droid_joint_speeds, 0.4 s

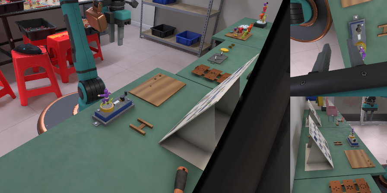R joints 35 -29 115 0 94 74, 306 -171 261, 0 -1 -100, 95 -31 0, 34. Camera 668 -917 570, -24 79 -57, 94 33 6

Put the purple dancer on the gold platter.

[-0.29, -0.07, 0.01, 0.00, 0.06, 0.29, 0.69]
